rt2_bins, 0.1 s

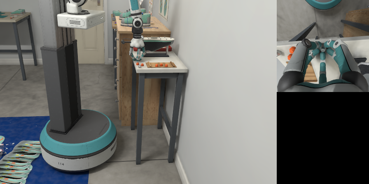R 439 114 834, 0 0 -100, 63 78 0, 24, tips 0 -20 146, 18 -6 146, 12 16 146, -12 16 146, -18 -6 146. Camera 830 -1531 1379, -20 88 -43, 97 23 3

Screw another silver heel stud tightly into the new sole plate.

0 128 128 128 128 128 128 219 128 128 128 127 129 128 127 127 128 129 127 128 129 128 128
